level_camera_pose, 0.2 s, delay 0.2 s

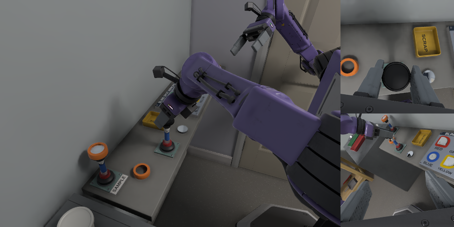R 262 283 768, -62 49 -61, -44 43 79, 94. L -21 395 513, -43 85 32, 60 0 80, 46. Base. Camera 518, -1 59 80, 100 1 0
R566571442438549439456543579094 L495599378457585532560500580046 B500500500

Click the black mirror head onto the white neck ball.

L494604379457585532560500580036
